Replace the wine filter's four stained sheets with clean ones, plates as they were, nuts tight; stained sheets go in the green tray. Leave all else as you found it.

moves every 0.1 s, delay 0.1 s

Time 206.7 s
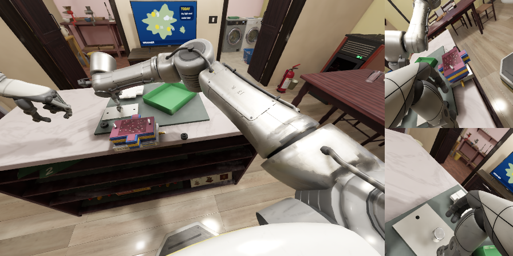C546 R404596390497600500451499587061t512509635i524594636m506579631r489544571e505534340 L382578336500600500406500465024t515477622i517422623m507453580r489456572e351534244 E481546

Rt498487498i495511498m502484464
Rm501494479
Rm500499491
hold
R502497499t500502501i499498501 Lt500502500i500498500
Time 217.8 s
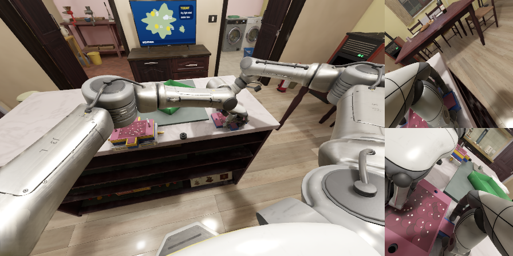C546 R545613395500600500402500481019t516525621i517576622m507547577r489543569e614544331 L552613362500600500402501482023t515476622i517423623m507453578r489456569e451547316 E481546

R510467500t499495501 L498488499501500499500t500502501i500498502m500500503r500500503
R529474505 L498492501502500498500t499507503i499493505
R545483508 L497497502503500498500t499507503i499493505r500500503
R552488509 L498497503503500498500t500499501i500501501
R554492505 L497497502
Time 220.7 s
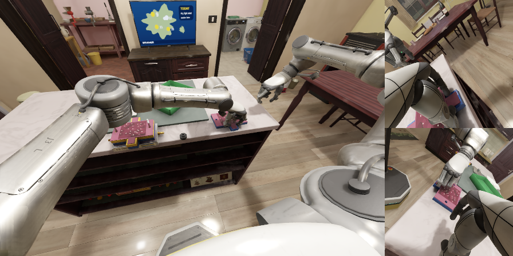C546 R596598391500600500402500481028t515520622i517582623m507547580r489543571e628535314 L551613364504600505402505482012t516469622i518429624m507453580r489456572e448547317 E481546

hold
hold
Li499500500
Lt500498501
Lt501496501
Lt500499501
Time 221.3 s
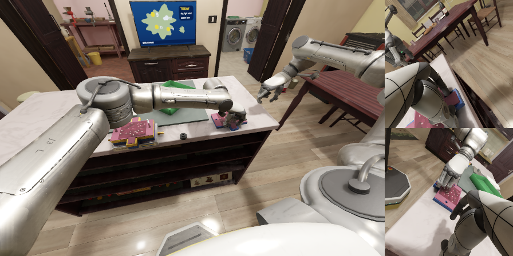C546 R596598392500600500402500481028t515520622i517582623m507547580r489543571e628535315 L551613364504600505402505482011t517468622i518429623m507453580r489456572e448547317 E481546

Lt500497499i501505498m500500499r500500499
Lt500497499i501507498m500500498r500500498
Lt500497499m500500498r500500497
Lt500496500i501505499m500500498
hold
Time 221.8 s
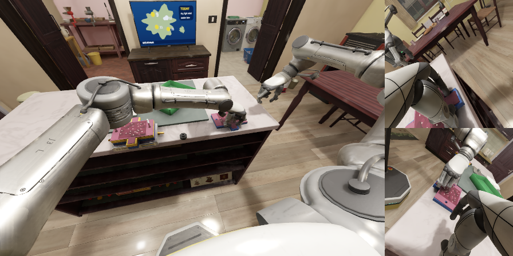C546 R596598392500600500402500481028t515520622i517582623m507547580r489543571e628535315 L551613364504600505402505482010t517467621i518430623m507453578r489456569e448547317 E481546

L499501498
L499500498
L499497498
L499493498
L499491498t500495498i500505498
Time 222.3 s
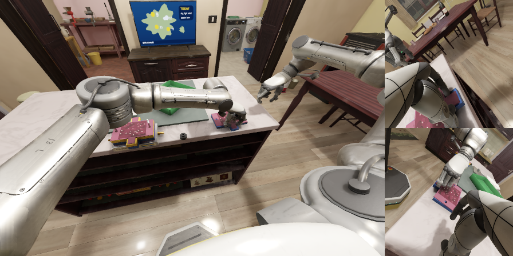C546 R596598392500600500402500481028t515520622i517582623m507547580r489543571e628535315 L551613364504600505402505482010t517467622i518430623m507453577r489456568e448547317 E481546

Lt501494498i501506498m500500499r500500499
Lt501493498i501507498
Lt501492498i501508498m500500498
L500499499t501491497i501509497r500500499
Lt501490497i501510496
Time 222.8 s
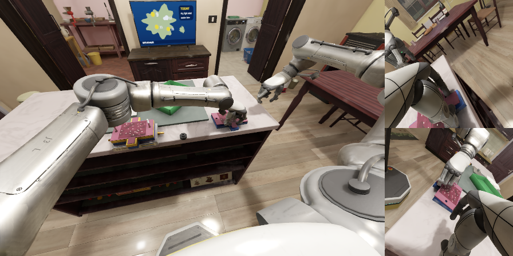C546 R596598392500600500402500481028t515520622i517582623m507547580r489543571e628535314 L550611364504600505402505482010t517467622i518430624m507453576r489456568e447546317 E481546

R499499498 Lt501489497i502511496m500500499r500499498
Lt501488496i502512495m500500498
Lt501487496i502513495
Lt501487495i502513494m500500498r500500499
L499497498501499500500t502486495i503514494r500500498e503496500
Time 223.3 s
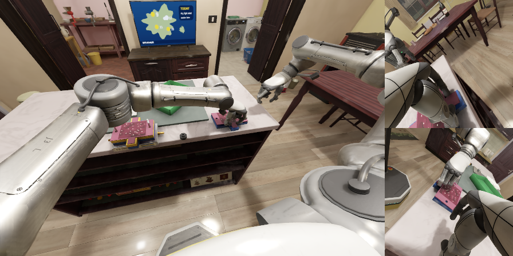C546 R596598391500600500402500481028t515520622i517582623m507547580r489543571e628535314 L551611364504600505402505482009t517467623i518430624m507453573r489455565e447546317 E481546

L499494498503499501500t502485495i503515493m500500498r500499498
L499491498506500501500t502485495i503516493r500499498
L500489497507500501500t502484494i502517492m500499498r500499498
L500487497506500501500t502483494m500499498
L499483497505500501500t502483494i503517492m500499498r500499498
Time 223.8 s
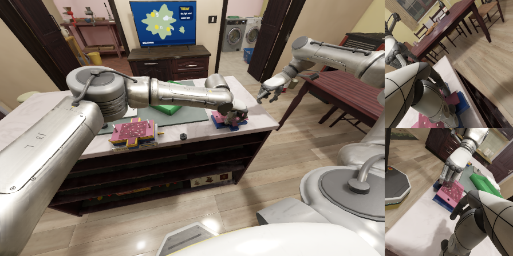C546 R596599391500600500402500481028t515520622i517582623m507547580r489543571e628535314 L551608364502599512402505481010t517467623i518430624m507452570r489454562e447542317 E481546

L499477498t502483494m500500498
L499471498502500500500t502484494e501483498
L496467500t502484494i502516492e499481497
L491467503t502484494e497485498
L484471508499497500500t502485495i502516493e493487498
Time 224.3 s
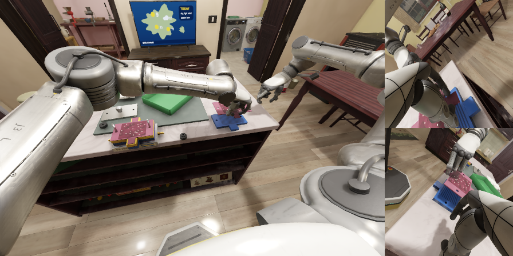C546 R596599391500600500402500481028t515520622i517582623m507547580r489543571e628535314 L549594365502599517402505481010t517467623i518430624m507452568r489453561e445532316 E481546

L474479515499492500500t502484494
L466487520499488500500
L462494522500487500500t502485494i503515493
L461498524500487500500t502485495
L461499524500488500500t502485495
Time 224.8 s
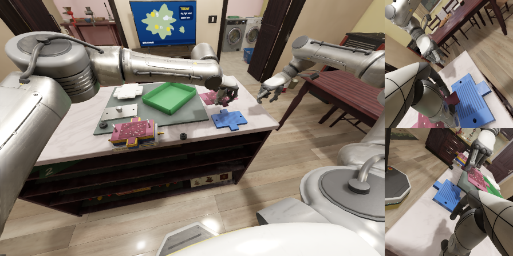C546 R596599391500600500402500481028t515520622i517582623m507547580r489543571e628535314 L534587374499599516406505465010t517467623i518430624m507452568r489453561e436526314 E481546

L461499524500488500500t502485495e484500498
L461499524500488500500e486499498
L461499523500488500500e486501498
L461499523500488500500e487502498
L460499523499488500500e489504499
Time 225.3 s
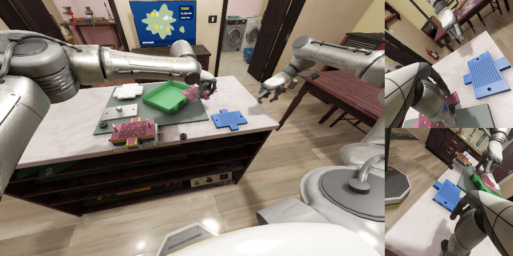C546 R596598391500600500402500481028t515520622i517582623m507547580r489543571e628535314 L514586388496599514416505445010t517467623i518430624m507452568r489453561e426526313 E481546

L461499524499488500500t502486495i502514493e491505499
L461499524500488500500e492504499
L461499524500488500500e494503499
L460498524500488500500
L460499523500488500500
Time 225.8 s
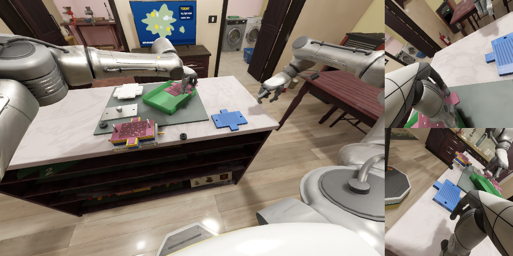C546 R596599391500600500402500481028t515520622i517582623m507547580r489543571e629535314 L493587401494599511430504428010t517467623i518430624m507452568r489453561e419527312 E481546

L464504522500489500500
L469512518501490500500
L478518513501493500500
L488521505
L496516501e505510503
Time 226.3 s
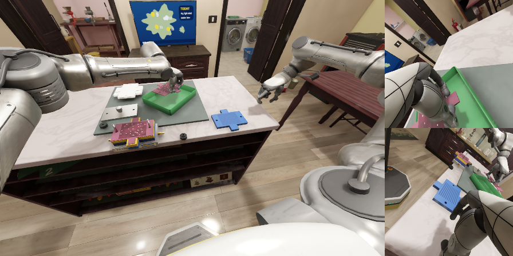C546 R596599391500600500402500481028t515520622i517582623m507547580r489543571e629535314 L478593411493599510443504418010t517467623i518430624m507452568r489453561e417532312 E481546

L500508498
hold
hold
hold
R499484499 L499509498
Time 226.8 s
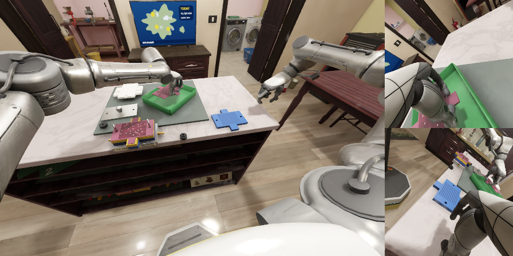C546 R596598391500600500402500481028t515520622i517582623m507547580r489543571e629535314 L477596411493599510443505418010t517467623i518430624m507452568r489453561e417533313 E481546

R498469499 L499519498
R491459497 L499529498
R482459495 L499532499
R473470493e496491503 L500528498
R466484493e495494505 L500519498t502489496i502511495
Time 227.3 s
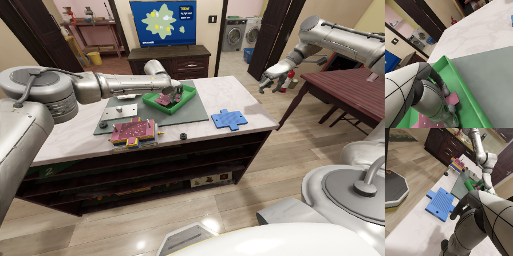C546 R591582391500600501402500482028t515520622i517582623m507547580r489543571e629531313 L477609412493599510443504418010t517467623i518430624m507452568r489453561e417540313 E481546

R463493493 L500509498t501496499i501504499
R463497492 Lt500501500i500499500
R462498492 L499501498
R462499492 L499499498
R462499492 L499487498e505491502
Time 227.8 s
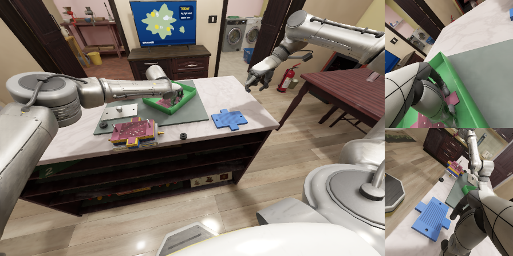C546 R572580387500600500402501481028t515520622i517582623m507547580r489543571e627529314 L477612412493599511443505418010t517467622i518430624m507452568r489453561e417544314 E481546

R463499492 L499472499t499503500i499497500
R463498491 L500455498t499506500i499494500m500501504r500501503
R463498491 L500448496t499509500i499492500m500501507r500501506
R462498492 L497444492t498510500i499491500m500502508r500501506
R462498492e487501514 L493448486i500495499m500500507r500501505e491469492
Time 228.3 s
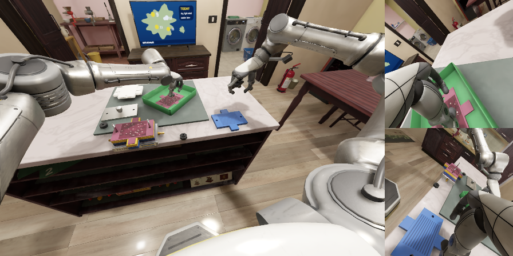C546 R553580384501600500402501481028t515520622i517582623m507547580r489543571e624530318 L477594411493599511443505418021t515475623i517422624m507453574r489454565e417534313 E481546

R462498492e486500515 L487462472499506500500i500498499r500502504e476474486
R462498492 L481477459497513500500m500499503r500502504e464483482
R462499492 L476490451497516499500
R462499492 L476496448497515499500
R463499492 L476500448497514499500
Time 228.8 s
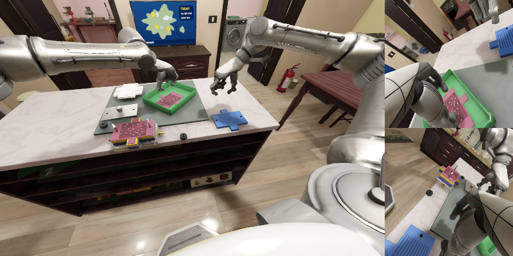C546 R533580380500600500402500481028t515520622i517582623m507547580r489543571e618530325 L469580393495599510430504429028t515480623i517419623m507453580r489457571e401522304 E481546

R464498492 L477500448496514499500
R463498493 L477501448496515499500e464502473
R463499492500500500500e478499517 L476501448496515499500
R463499492 L476500448496515499500
R462498492 L476501448496514500500
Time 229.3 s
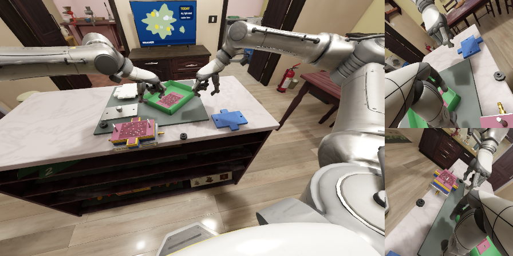C546 R514579377501600500402501481028t515520622i517582623m507547580r489543571e609531333 L457579367498600507414502449028t515480623i517419623m507453580r489457571e379521288 E481546

R462499492 L476500448497514500500
R463499492 L476501448497515499500
R463498492 L476503448496515499500e476507469
R463498492 L478508451496515499500e480507472
R463499492 L482523460497512500500
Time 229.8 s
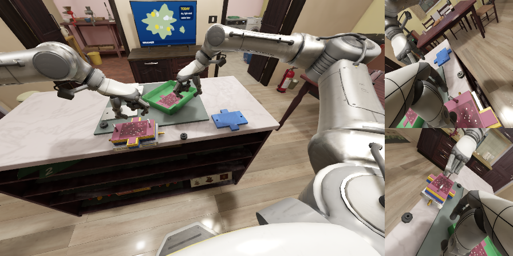C546 R494579374501600500402501481028t515520622i517582623m507547580r489543571e597531341 L445580340500600503404501472028t515480623i517419623m507453580r489457571e364524271 E481546

R463500492 L487537471497508500500
R463499493e470500512 L493540484
R464499493e469499511 L498534494
R464499492e468499510 L501519498
R464500492e468500509 L501506499
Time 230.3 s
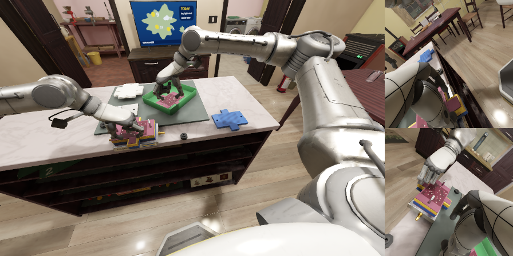C546 R475579370501600500402501481028t515520622i517582623m507547580r489543571e583531348 L441597330501600500402501482028t515480623i517419623m507453580r489457571e358532264 E481546

R464499492e467500508
R464500493
R464500493
R464500493
R464501492
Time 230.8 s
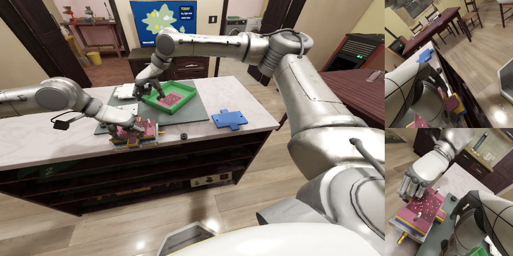C546 R455579367501600500402501481028t515520622i517582623m507547580r489543571e565530352 L441598330500600500402500482028t515480623i517419623m507453580r489457571e358533264 E481546

R465503492e465501502
R467508493
R470515494
R478524495
R487531497
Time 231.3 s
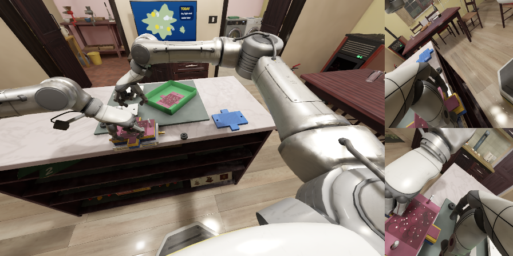C546 R437584364501600500402501481028t515520622i517582623m507547580r489543571e548532353 L441598330500600500402500482028t515480623i517419623m507453580r489457571e358532264 E481546

R495533498
R499529498e498516501
R502517499
hold
hold
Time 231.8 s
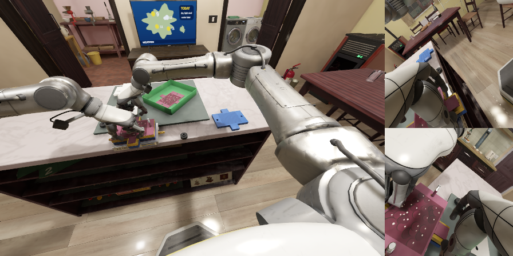C546 R435597363501600500402501481028t515520622i517582623m507547580r489543571e545539353 L441597330500600500402501482028t515480623i517419623m507453580r489457571e358532264 E481546

hold
hold
hold
R502499500 L502500499
R503499500 L503500500
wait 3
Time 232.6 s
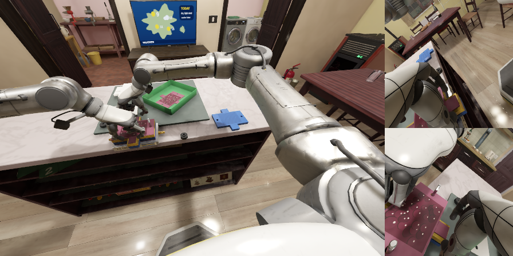C546 R435597364500600500402500481028t515520622i517582623m507547580r489543571e545539354 L441597330500600500402500482028t515480623i517419623m507453580r489457571e358532264 E481546

R501507498 L501506499
R501514497 L501513499e500505503
R501517498 L501516499
R501514499t500502500i500499500 L501514499t500498499i500501500
R501508499500501500500t501506500i500495501 L501509499t501495499i500505500
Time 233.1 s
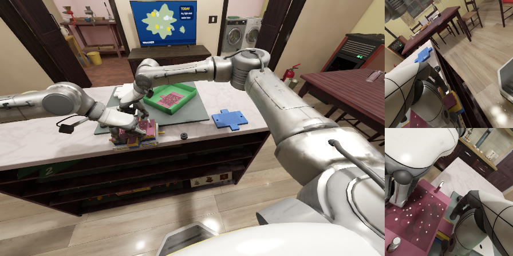C546 R435603363501600500402501481028t515520622i517582623m507547580r489543571e545542354 L441602330501600500402501482028t515480623i517419623m507453580r489457571e358534265 E481546

Rt502509500i501492501 L501502499500501500500t501495500
R501499498t502511500i501490500 Li501505500
Rt500500499i500499500 L501499499500500500500t500501500i500501500
Rt501511497i502488495m500500498r500500498 L501499500501499500500t501489497i502511496m500500498r500500498
Rt502523492i505477489m500500496r500500497 Lt502478493i504521491m500500496r500500497
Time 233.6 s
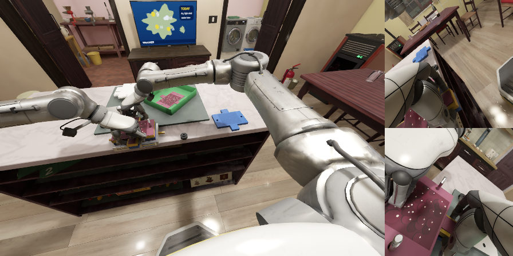C546 R435605363501600500402501482020t515525623i517577625m507547580r489543571e545543354 L441605330501600500402501483023t515477622i517423624m507453580r489457571e358536266 E481546

Rt503531489i506470484r500500497 L501499499t502473492i504525489r500500497
Rt503530489m500500497r500500497 Lt502477493i504522490m500500497r500500497
Rt503531489i505470485m500500497r500500497 Lt502478494i504521492m500500497r500500497
Rt503531489m500500497r500500497 Lt501480495i503519493m500500497r500500497
Rt503531489m500500497r500500497 Lt501482495i502518493m500500497r500500497
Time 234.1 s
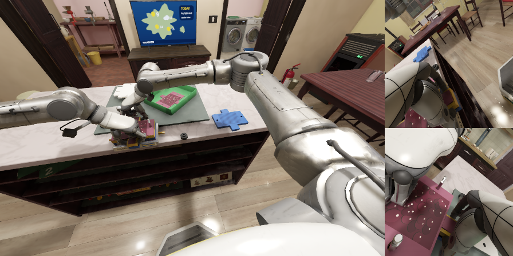C546 R435605363501600500402501482018t516527622i517575623m507547575r489543567e545543354 L441605330501600501402501482019t516474621i518425623m507453575r489457567e358536265 E481546

Rt503531489m500500497r500501497 L502498498t501483496i502517494m500500497r500499497
Rt503531489m500500497r500501497 Lt501485497i503515495m500500497r500499497
Rt503531488m500500497 Lt501485497m500500497
Rt503531488m500501497r500501498 Lt501486497i502514496m500499497r500499498
Rt503531488 Lt501487497i502513496
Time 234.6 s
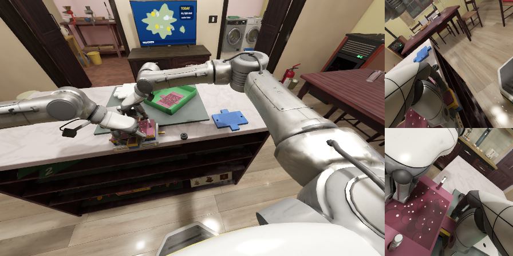C546 R435605363501600500402501482018t516527622i517575623m507547570r489544562e545543354 L441605330501600501402501482020t516474622i518425623m507453570r489456562e358536265 E481546

R501494499t503531489m500501499r500502499 L502495498t501488497i502512496r500498499
R502487499500499501500t503531489 L503487499t501489497i502511496
R502478499t503531489 L504478499t501490498i501510497
R502471499t503531488 L503471499t501490498
R501467499t503531488 L502468498t501490498e503483499
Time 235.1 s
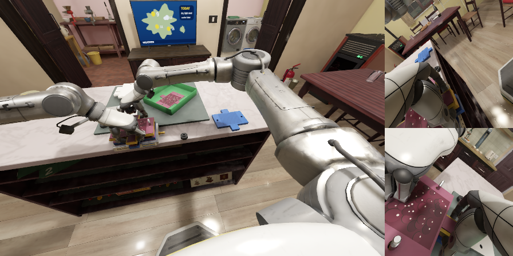C546 R435601363500600500402500481018t516527622i517575623m507548568r489547560e546541354 L442600330501600501402501482021t515475622i517425624m507452568r489454560e358534264 E481546

R501465499t503531488 L501466498e503484499
R504466499t503531489 L504467499t501490498e504486501
R508469501t503531489 L509470501t501490498
R520477505t503531488e514489499 L521477505t501490498
R536488511t503531488e528494500 L537488510499499500500t501490498i502509497
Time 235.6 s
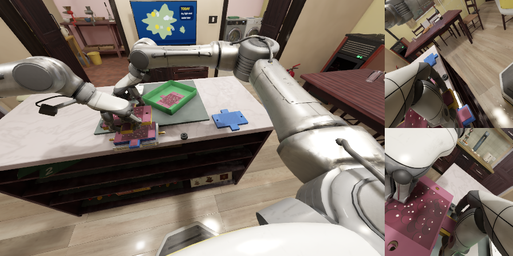C546 R437584363500600500402500481018t516527622i517575623m507548568r489547560e547533353 L443584330501600501402501482021t515475622i517425624m507452568r489454560e360526264 E481546

R549496514t503531488e541499499 L550496513
R555500515t503531489 L555499515
R555499515t503531489 L555499514
R555499514500499499500t503531488 L555498513501500500500e536496539
R554499514t503531488 L554499513e539495537
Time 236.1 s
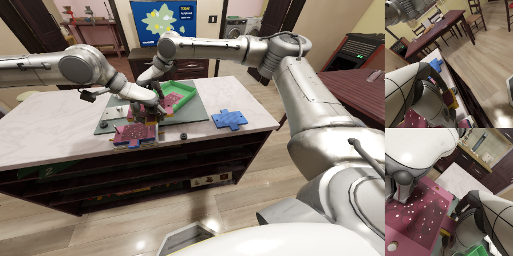C546 R460582370499600500402499481018t516527622i517575623m507548568r489547560e568532351 L466581337500600499402500481021t515475622i518425624m507452568r489454560e372523281 E481546

R554500514t503531488 L555499513e541496535
R554500515t503531489 L554499514e542499533
R554499515t503531489 L554499514e544501531
R554499514t503531488 L554499514e546500528
R553499514t503531488 L554499513501499499500
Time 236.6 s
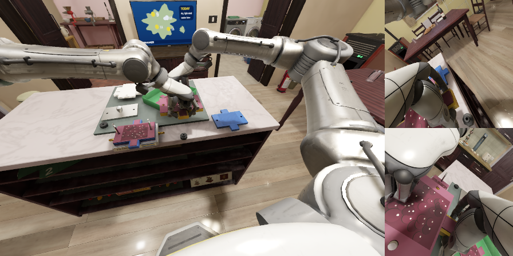C546 R488582378499600500402500480018t516527622i517575623m507548568r489547560e590533345 L495581345500600499402500481021t515475622i518425624m507452568r489454560e394520299 E481546

R553500514t503531488 L554499513
R553500514t503531488e525502486 L553499513
R553499515499499499500t503531488e522500486 L553499514
R553498515t503531488e519500487 L553499514
R553499514t503531488e518501487 L554498513
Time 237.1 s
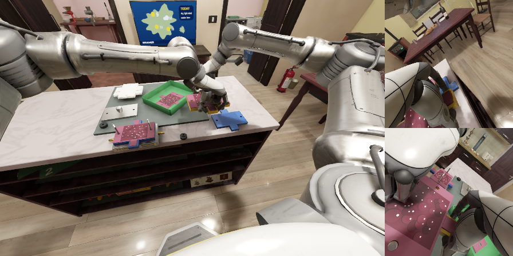C546 R516582386499600500402500480018t516527622i517575623m507548568r489547560e605534337 L523581353500600499402500480021t515475622i518425624m507452568r489454560e420521310 E481546

R553500514t503531488e516502488 L554498513
R550505514t503531488e512503491 L551504513501499500500
R545514512t503531488 L545514511
R533526509t503531488 L533526508
R518537505t503531488 L517537504e523525503
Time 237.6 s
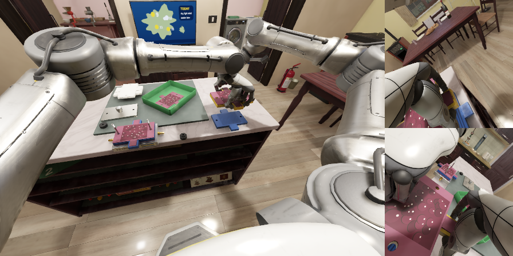C546 R542584393499600500402499479018t516527622i517575623m507548568r489547560e614534330 L549584360499600499402499479021t515475622i518425624m507452568r489454560e448526314 E481546

R505544501t503531488 L505544501e509524502
R499546500t503531488 L500546499
R499541499501500500500t503531488 L499541498
R500532499t503531488 L500533498
R500522498t503531488 L500523498
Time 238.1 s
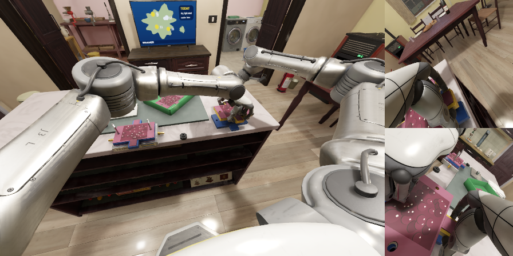C546 R547606394500600500402500479018t516527622i517575623m507548568r489547560e616543330 L554605362500600499402500479021t515475622i518425624m507452568r489454560e454538316 E481546

R499515498t503531488e496505504 L499516497
R499509498t501516495i503483494 L498510497t501495499i500505499
Rt500501500i500499500 Lt500501500i500501500
R500502499t500499500i500501500 Li500499500
Lt500501500
